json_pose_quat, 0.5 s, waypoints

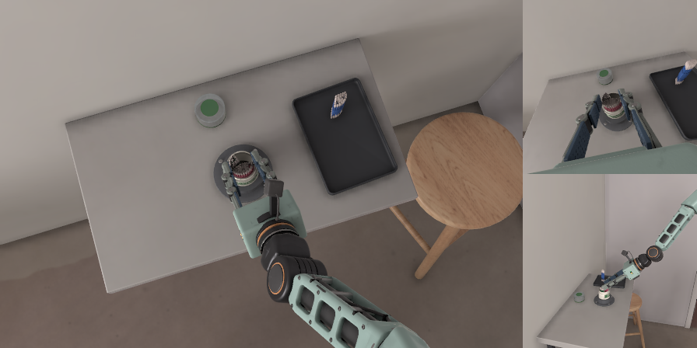R 573 147 104, 59 53 -61, 68 -73 1, 40. Camera 319 16 1226, 22 9 -97, 35 -94 0
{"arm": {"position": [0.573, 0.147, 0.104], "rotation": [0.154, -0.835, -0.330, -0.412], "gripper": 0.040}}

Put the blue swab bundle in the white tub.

{"arm": {"gripper": 0.055}}
